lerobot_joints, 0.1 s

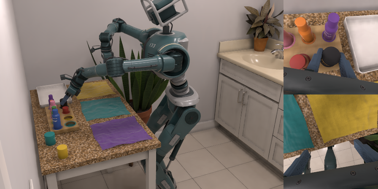R joints 110 50 -102 124 -78 86 -114, 365 -176 160, 0 0 -100, 11 -99 0, 110. L joints 93 14 -113 77 60 -50 71, 638 33 61, 61 -10 -79, -17 -99 -1, 39. Torso joints 362. Base. Camera 478 1645 785, -17 -90 -40, -98 19 -1
{"right_j1.pos": 109.6, "right_j2.pos": 50.1, "right_j3.pos": -101.9, "right_j4.pos": 123.7, "right_j5.pos": -77.8, "right_j6.pos": 85.9, "right_j7.pos": -114.4, "right_grip.pos": 100, "left_j1.pos": 93.3, "left_j2.pos": 14.5, "left_j3.pos": -112.9, "left_j4.pos": 76.9, "left_j5.pos": 60.1, "left_j6.pos": -50.1, "left_j7.pos": 70.5, "left_grip.pos": 36, "t1.pos": 362.4, "forward.pos": 0.0, "left.pos": 0.0, "turn_left.pos": 0.0}

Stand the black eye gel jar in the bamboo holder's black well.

{"right_j1.pos": 109.6, "right_j2.pos": 50.1, "right_j3.pos": -101.9, "right_j4.pos": 123.7, "right_j5.pos": -77.8, "right_j6.pos": 85.9, "right_j7.pos": -114.4, "right_grip.pos": 100, "left_j1.pos": 93.1, "left_j2.pos": 14.4, "left_j3.pos": -112.9, "left_j4.pos": 76.8, "left_j5.pos": 59.8, "left_j6.pos": -50.0, "left_j7.pos": 70.7, "left_grip.pos": 33, "t1.pos": 362.5, "forward.pos": -0.2, "left.pos": 0.2, "turn_left.pos": 0.0}
